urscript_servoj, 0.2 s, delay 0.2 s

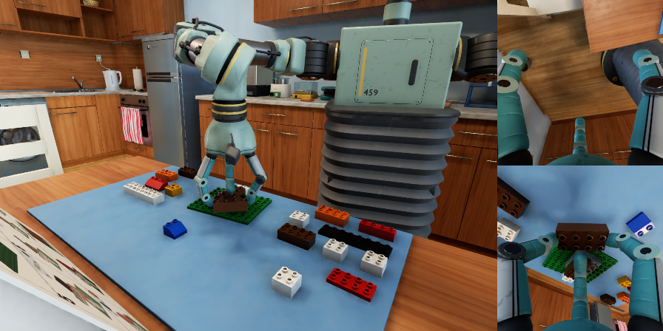R joints 98 47 -107 96 -115 101 -70, 494 -294 835, -10 -4 -99, -7 -100 5, 42, tips 0 -39 146, 35 25 147, -4 3 136. L joints 112 50 -96 95 -118 124 -87, 496 301 1010, 0 0 -100, 0 -100 0, 142, tips 0 82 147, 71 -41 147, -71 -41 147. Torso joints 274. Base. Camera 945 -98 1050, -90 -32 -31, -34 94 0
servoj([1.7073, 0.8238, -1.8666, 1.6750, -2.0009, 1.7678, -1.2239]) # right
rq_move(180) # right
set_thumb([0.000, -0.039, 0.146]) # right
set_index([0.035, 0.025, 0.147]) # right
set_middle([-0.004, 0.003, 0.136]) # right
servoj([1.9588, 0.8694, -1.6738, 1.6592, -2.0585, 2.1621, -1.5245]) # left
rq_move(0) # left
set_thumb([0.000, 0.082, 0.147]) # left
set_index([0.071, -0.041, 0.147]) # left
set_middle([-0.071, -0.041, 0.147]) # left
set_torso([0.274])
set_base([0.000, 0.000, 0.0000])

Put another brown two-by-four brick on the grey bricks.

servoj([1.7901, 0.9500, -1.9458, 1.8554, -2.0496, 1.7664, -1.5067]) # right
rq_move(207) # right
set_thumb([0.000, -0.012, 0.136]) # right
set_index([0.012, -0.010, 0.133]) # right
set_base([0.000, 0.000, 0.0001])
